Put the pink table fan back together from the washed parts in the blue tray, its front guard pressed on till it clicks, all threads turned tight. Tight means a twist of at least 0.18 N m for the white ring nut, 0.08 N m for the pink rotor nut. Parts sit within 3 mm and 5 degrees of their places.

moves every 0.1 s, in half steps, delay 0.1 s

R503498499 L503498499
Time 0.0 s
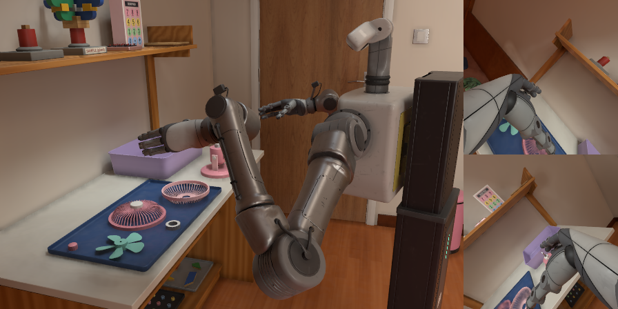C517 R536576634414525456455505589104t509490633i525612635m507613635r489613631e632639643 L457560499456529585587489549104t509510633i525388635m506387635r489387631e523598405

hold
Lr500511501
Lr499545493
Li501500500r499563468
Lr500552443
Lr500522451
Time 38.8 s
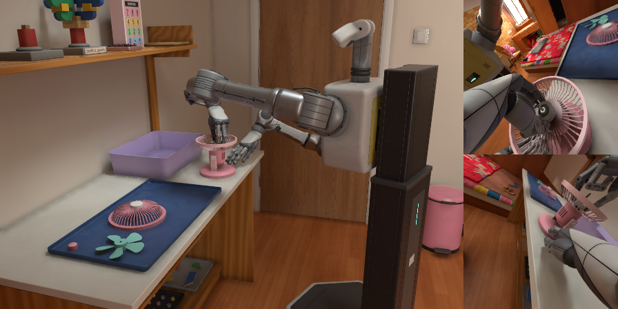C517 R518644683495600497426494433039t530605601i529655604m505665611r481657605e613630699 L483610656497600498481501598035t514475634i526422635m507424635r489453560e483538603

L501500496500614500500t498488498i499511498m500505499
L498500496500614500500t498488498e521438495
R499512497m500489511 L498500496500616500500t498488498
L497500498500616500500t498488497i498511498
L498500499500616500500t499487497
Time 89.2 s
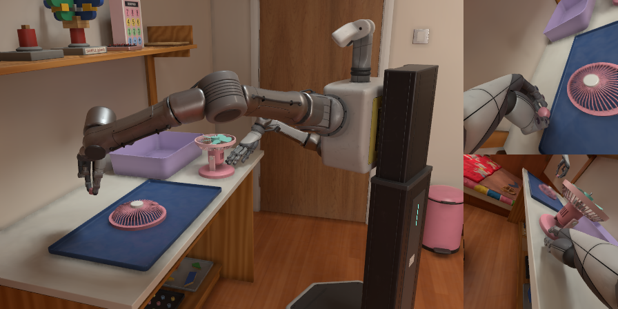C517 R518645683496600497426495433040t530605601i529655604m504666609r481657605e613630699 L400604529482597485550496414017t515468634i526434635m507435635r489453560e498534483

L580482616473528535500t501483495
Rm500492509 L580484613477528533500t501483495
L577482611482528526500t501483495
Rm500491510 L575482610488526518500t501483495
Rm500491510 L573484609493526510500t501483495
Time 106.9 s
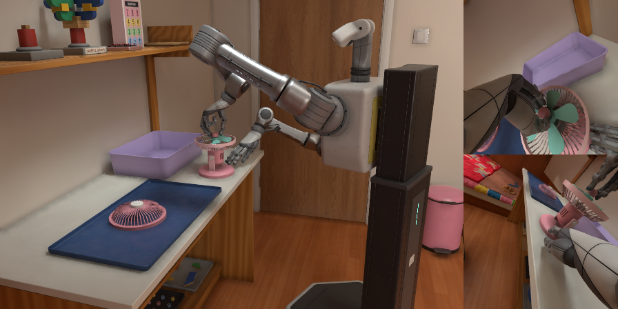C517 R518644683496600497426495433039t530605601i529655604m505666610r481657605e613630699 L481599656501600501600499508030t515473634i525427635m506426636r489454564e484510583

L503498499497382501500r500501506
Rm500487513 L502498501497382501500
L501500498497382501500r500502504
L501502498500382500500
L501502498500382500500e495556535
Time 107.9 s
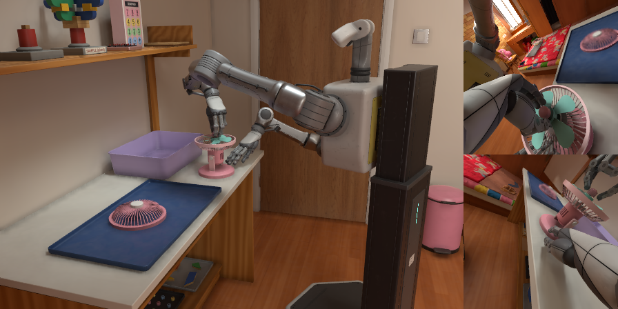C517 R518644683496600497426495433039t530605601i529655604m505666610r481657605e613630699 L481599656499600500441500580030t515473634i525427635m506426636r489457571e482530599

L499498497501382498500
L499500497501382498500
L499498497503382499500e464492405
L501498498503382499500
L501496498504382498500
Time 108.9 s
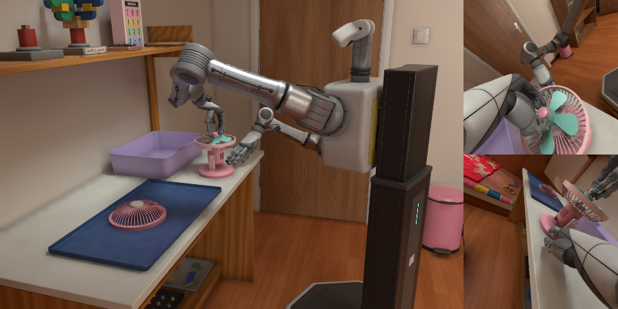C517 R518644683496600497426495433039t530605601i529655604m504665610r481657605e613630699 L481599656500600499445499417030t515472634i525427635m506426636r489457571e473520557

hold
hold
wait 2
Lt501497500i500503500m500505499
Rm500488512 Lt501495500i500505500m500506499
Li500505500m500506500
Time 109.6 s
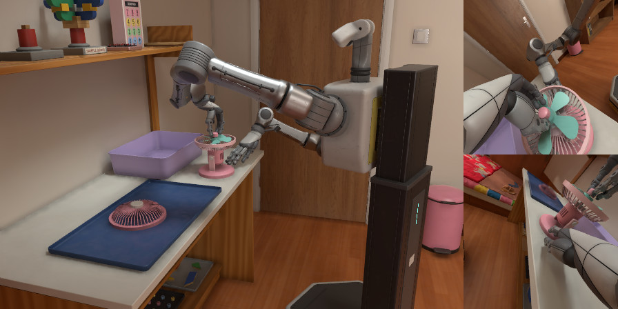C517 R518644683495600497426495433039t530605601i529655604m505665610r481657605e613630699 L481599656500600500445500416026t515471634i525428635m506428635r489457571e473520556

Lt500499500i500505500m500505500
Lt500501500i500505500m500505500
Li500503500m500505500
Lt501495499i500501499m500501499
Rm500487512 Lt501489497i499502498m500502498r500499498
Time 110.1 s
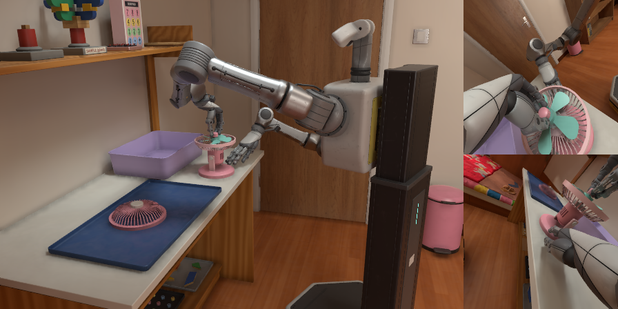C517 R518644683496600497426495433039t530605601i529655604m505666610r481657605e613630699 L481599656500600500445500416020t515470634i526434636m507435636r489457571e473520556

Lt501488497i499503499m500503498r500500497
Lt501491498r500500497
Rm500488511 L503498499500514500500t500493499r500500497
L502498501500538500500t500493499r500500497
L500500500500568500500t500493499r500500497
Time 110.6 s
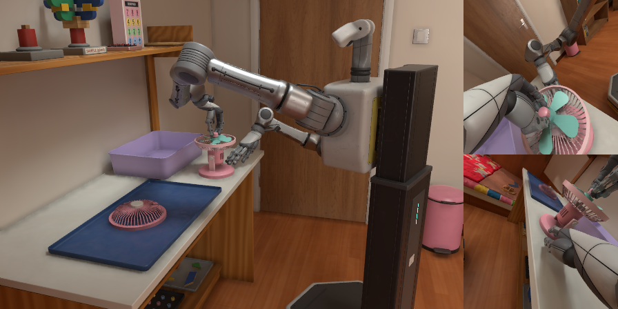C517 R518644683496600497426495433039t530605601i529655604m505665610r481657605e613630699 L481599656500600500435500424019t515468634i525433636m507434635r489456566e472522558

Rm500487512 L500500500500596500500t501492498r500499497e495540581
Rm500487513 L502500501500612500500t501491497i500505498r500499497
Rm500488512 L502500501497616501500t501490497i499506498m500505498r500499497
L502500501497618501500t501490497
L502500501499618502500t500490498r500499498
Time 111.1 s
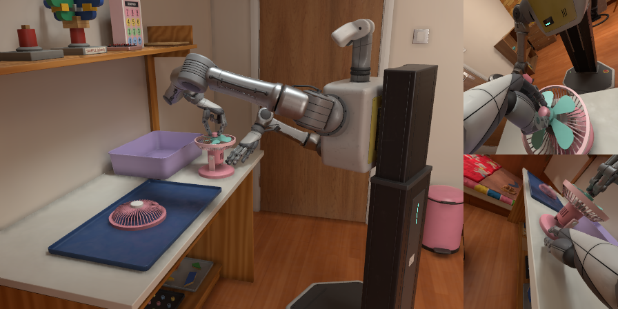C517 R518644683496600497426495433039t530605601i529655604m505666610r481657605e613630699 L481599656500600501400500509018t516468634i526433635m507434635r489455562e474531581

L502500501499618502500t500490498e544508606
L502500501499618502500t500490498r500498499
Rm500487513 L502498501498618503500t500490497
L500500500498618503500t500490497
Rm501487513 L503500499499620502500t500490497e538464541
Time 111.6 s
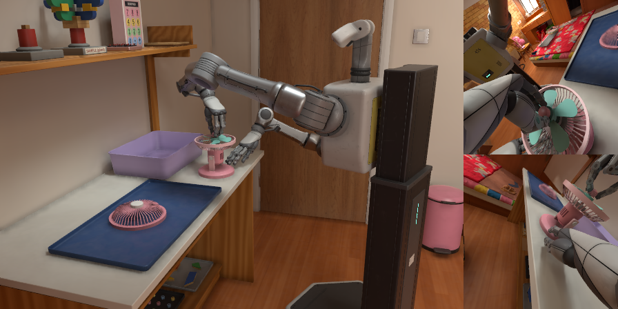C517 R518644683496600497426495433039t530605601i529655604m505666610r481657605e613630699 L481600656501600501459499591018t516467634i525432635m507434635r489453560e483529600

L503500499499620502500t500491497
L500500500499618502500t500491498i499507498
L500498500501618503500t500491498
L500498500501618503500t500491498
L500498500502620501500t500491497e501452460
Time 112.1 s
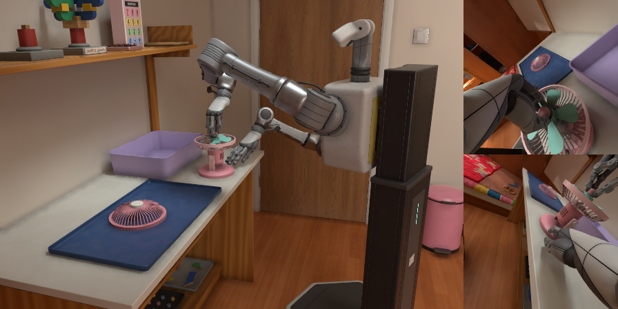C517 R518644683496600497426495433039t530605601i529655604m505666610r481657605e613630699 L481600656500600500559500581018t516467634i526432635m507434635r489453560e488517598

L500500500500620500500t500491497
L500500500500618500500t500491497
L500498500502618501500t500491498
L501498498503618499500t500491498i499506498e468490405
L503500499501618498500t500490498
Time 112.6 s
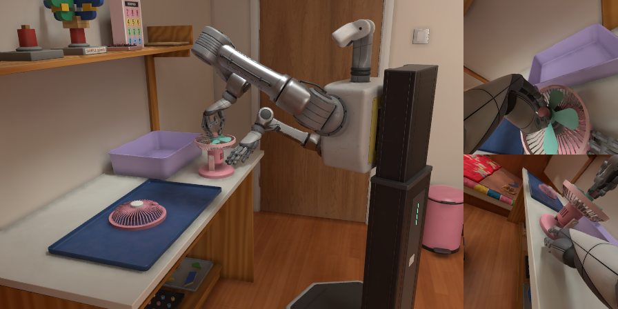C517 R518644683496600497426495433039t530605601i529655604m505666610r481657605e613630699 L481600656500600500599500486018t516468634i525433635m507434635r489453560e483509579

L503500499501616498500t500490498
L501500498503606499500t500490498e468526402
Rm500488512 L501498498503586499500t500490498
L501498498503556499500t500490498
L500500500501524498500t500491497
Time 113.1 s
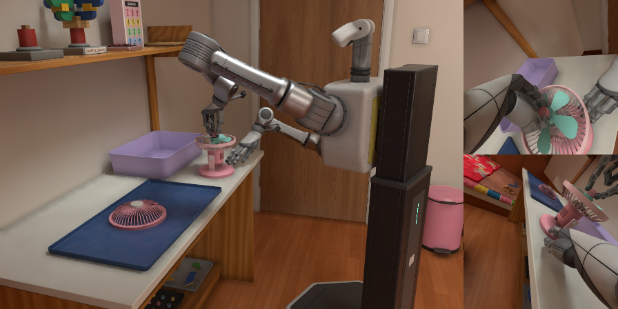C517 R518644683495600497426495433039t530605601i529655604m505665610r481657605e613630699 L481600656499600500555500416018t516468634i526433635m507434635r489453560e476514557

L502500501501506498500t500490497
Lt500490497
Lt500490498
L501498498500500500500t500495499i500503500m500503499
L501498498500504500500t500500499i500501500m500501500
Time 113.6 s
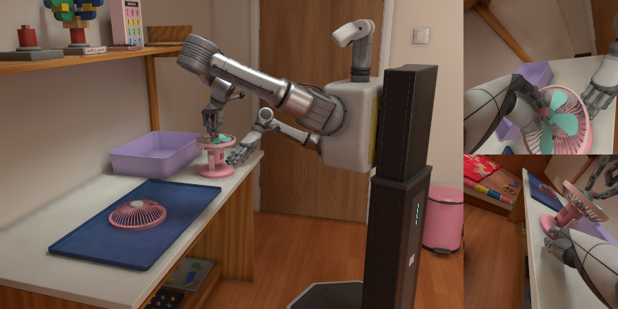C517 R518644683495600497426495433039t530605601i529655604m505665610r481657605e613630699 L481600656500600500554500416018t516468634i526433635m507434635r489453560e475515556

L503500499500502500500t500501500i500499500m500499500
L501500498500496500500
Rm499488511 L501500498500480500500t500501500i500499499m500499499
L501500498500460500500t500501500i500499500m500499500
L502500501500432500500t499504500i500496500m500496500
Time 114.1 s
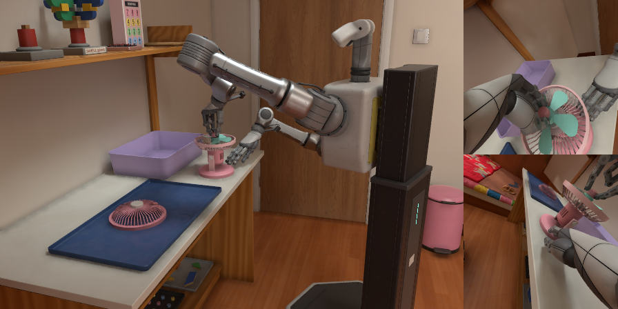C517 R518644683496600497426495433039t530605601i529655604m505665610r481657605e613630699 L481600656500600500564500424022t515470634i526431635m507432635r489453560e476514559

Rm500489511 L502500501498406499500t500503500e530472594
Rm500488512 L502498501499388502500t500501500m500496500r500501502
Rm500489512 L502498501498382503500r500503506
L500498500499382502500i500499500r500503507
Rm500488512 L501500498497382501500m500499500r500502507e533518600
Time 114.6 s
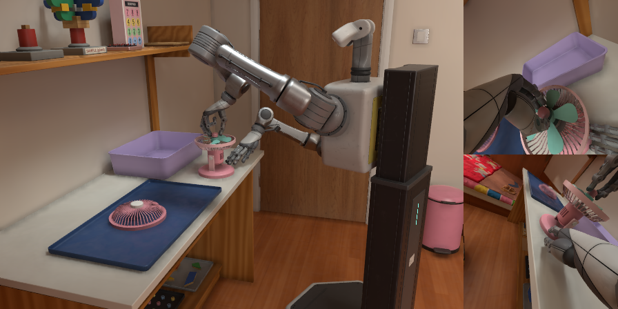C517 R518644683496600497426495433040t530605601i529655604m505666610r481657605e613630699 L481599656501600501600499508029t515472634i526427635m507427635r489456566e484510583

L499500497497380501500
L501500498497382501500t500501500r500500503
Rm500489511 L501500498497382501500
L501500498498382499500e505550549
L501502498500382500500r500500501e507538539
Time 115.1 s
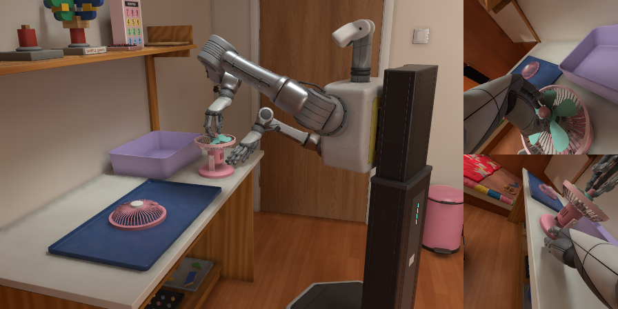C517 R518644683496600497426495433039t530605601i529655604m505666610r481657605e613630699 L481599656500600500531500595030t515473634i526427635m507426635r489456571e488519601

L499502497500382500500
L499500497500382500500e484544506
L498500496501382498500
Rm500489511 L498500499501382498500
L498500496501382498500
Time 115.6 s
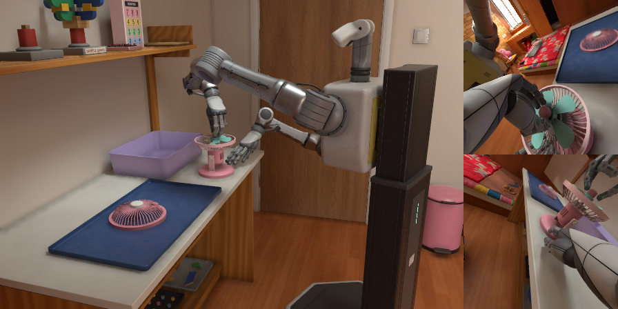C517 R518644683496600497426495433039t530605601i529655604m505666610r481657605e613630699 L481600656499600500432500574030t515473634i526426635m507426635r489456571e483528599

L498500496501382498500
L499500497501382498500
Rm499488511 L499498497503382499500
L499498497503382499500
L499498497504382498500
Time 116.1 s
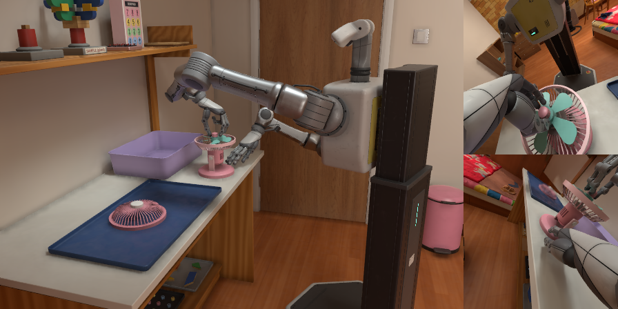C517 R518644683496600497426495433039t530605601i529655604m505665610r481657605e613630699 L481600656499600499401498488030t515473634i526426635m507426635r489456571e474528577

L499498497504380498500e489466396
Rm500488511 L500496500504392498500
L501496498503412499500
Rm500488512 L501498498503442499500
Rm500489511
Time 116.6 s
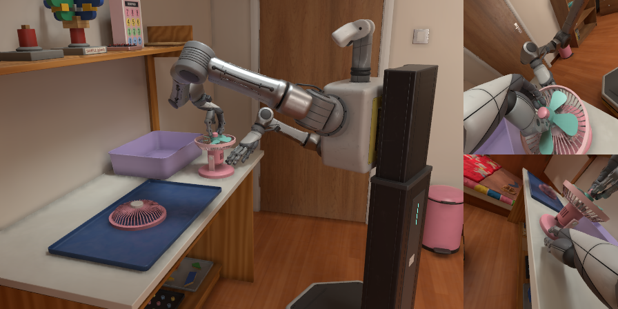C517 R518644683496600497426495433039t530605601i529655604m504665610r481657605e613630699 L481600656500600499443499418030t515473634i526426635m507426635r489456571e474519558

L500500500502494501500
Rm500488512
hold
Rm500487513
Rm500488512
Lt500497500i500503500m500504500
Lt501496500i500504500m500505500
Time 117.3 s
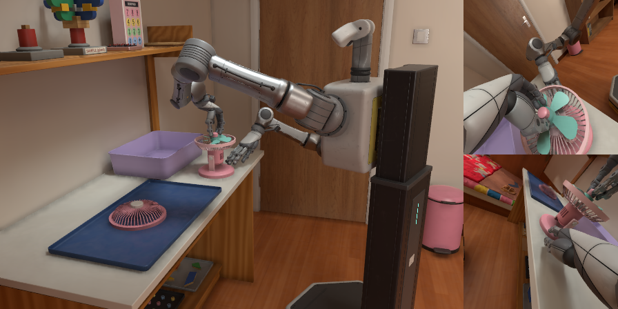C517 R518644683496600497426495433039t530605601i529655604m505665610r481657605e613630699 L481600656500600500445500416029t515472634i526427635m507427636r489456571e474519557

Lt501496500i500504500m500505500
Lt501496500i500504500m500505500
Lt500501500i500504500m500505500
Li500505500m500501500
Rm500489512 Li500505500
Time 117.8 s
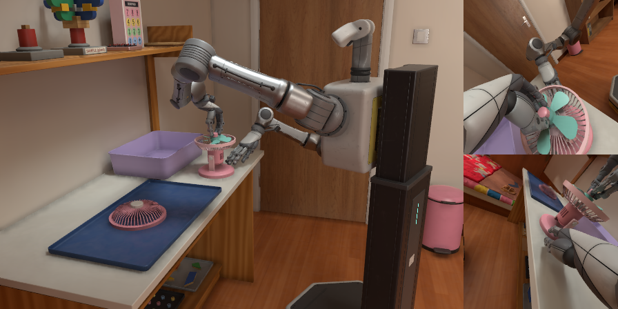C517 R518644683496600497426495433039t530605601i529655604m505665610r481657605e613630699 L481600656500600500445500416021t515470634i526434635m507433636r489456571e474519557

Lt500499500i500501500m500502499
Lt500494499i499501499m500504498r500500499
Rm500490510 Lt501492499i499502499m500505499r500500497
Rm500489511 L498498499500514500500t500494499m500504499
Rm500490510 L500498500500538500500t500494499i499503499r500500497
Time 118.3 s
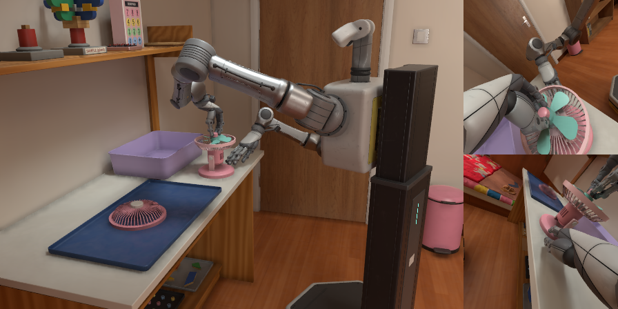C517 R518644683496600497426495433039t530605601i529655604m505666610r481657605e613630699 L481600656500600500439500420019t515469634i526434635m507433636r489456569e474519557

L500500500500568500500t500493498i499505498m500505497r500500497
L500500500500596500500t500492498m500506498r500500497
L499500502500612500500t500491498m500506498r500500497
Rm500490510 L499500502500616500500t500490497i499505498m499507497r500499497e515534615
L502498501498618499500t500490497r500499497
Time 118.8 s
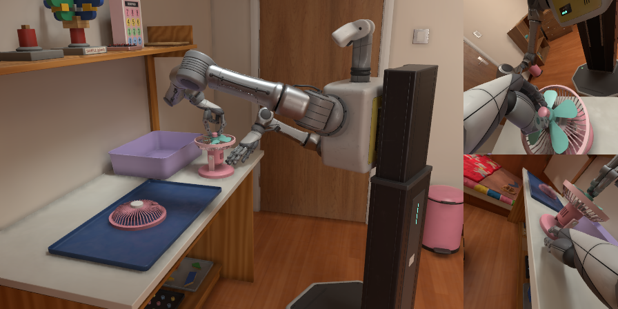C517 R518644683496600497426495433039t530605601i529655604m505666610r481657605e613630699 L481600656500600501400500498018t515468634i526434635m507434636r489456564e473529576

L502498501497618501500t500490497r500499497
Rm500489510 L502500501497618501500t500490498i499506499
L502498501499618502500t500490498r500499498
L503498502499620502500t500490498e547486576
L503498502499620502500t500490497r500498499
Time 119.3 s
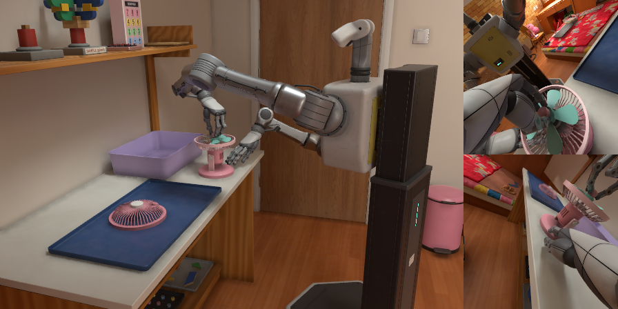C517 R518644683496600497426495433039t530605601i529655604m505665610r481657605e613630699 L481600656501600501450499586018t515468634i526435635m506434635r489454560e482530598

Rm500488512 L504498501499618502500t500490497i499505498
L503498499499618502500t499490497m500506498
L503498499499618502500t499490498e527450507
L503498499499618502500t499490498
L503498499501620503500t499490498
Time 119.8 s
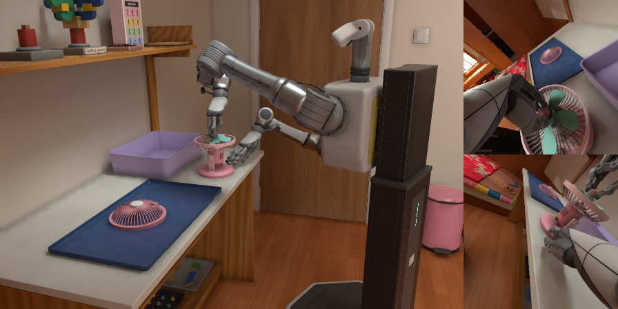C517 R518644683496600497426495433039t530605601i529655604m505666610r481657605e613630699 L481600656501600500541500591018t515468634i526434635m506434636r489453560e489518601

L503498499501620503500t499491497m500507497
L503498499500620500500t499491497
L501498498500618500500t499491497e484466431
Rm500488513 L501498498502618501500t498491498
L504498498502618501500t498490498
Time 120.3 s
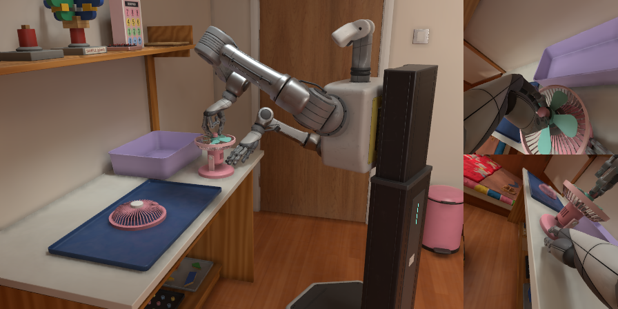C517 R518644683496600497426495433039t530605601i529655604m505666610r481657605e613630699 L481600656500600499600500509018t515469634i525435635m506434635r489453560e486509585

L504498498501620498500t498490498e462502396
Rm500489511 L502500497501620498500t498490498
L502498497503608499500t498490498
L501498498503586499500t498490497
L501498498503558499500t498490497
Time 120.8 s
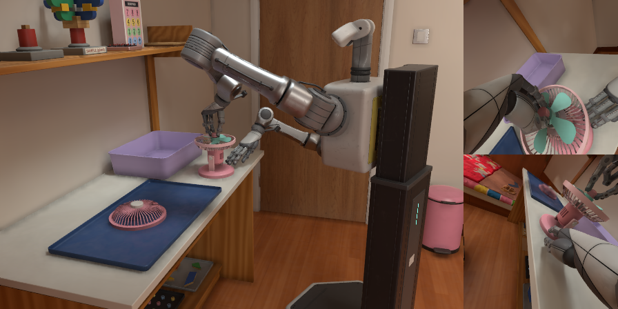C517 R518644683496600497426495433039t530605601i529655604m505666610r481657605e613630699 L481600656499600499564500423018t515468634i525435635m506434635r489453560e477513560

L501498498503528499500t498490497
Lt498490497
Rm500489510 Lt498490497i500504499
Lt498490497
Lt497490497
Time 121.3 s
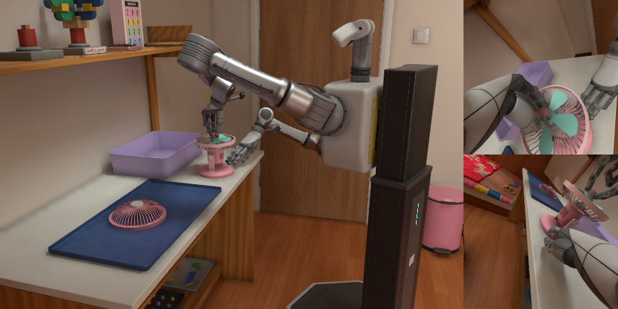C517 R518644683496600497426495433039t530605601i529655604m505666610r481657605e613630699 L481600656500600500554500416018t515468634i526435635m507434635r489453560e476514557

Lt498493498i499503499m500505498
Rm500488512 L501498498500502500500t499498500i500501500m500502500
L501498498500504500500t500501500i500499500m500499500
L501498498500500500500
L501500498500490500500t500501500i500499500
L500500500500470500500i500499500m500499500e511484530
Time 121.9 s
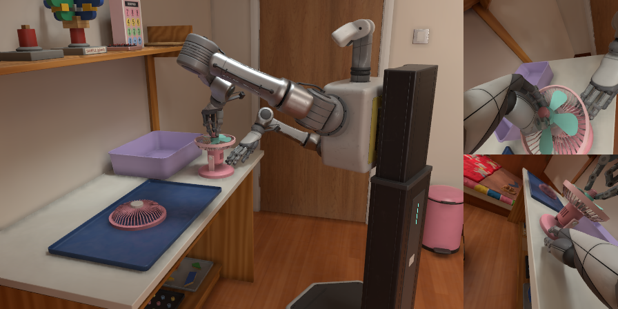C517 R518644683496600497426495433039t530605601i529655604m505666610r481657605e613630699 L481600656500600500558500418022t515470634i526433635m507432636r489453560e476514557

L500500500500448500500t500503500i500497500m500497500
Rm500488512 L503498499500420500500t499503500i500496500m500496500
L503498499500396500500i500495500m500496500r500501503e533476603
L502498501499384502500m500497500r500501505
L502500501497380501500t500499500i499498500r500501506
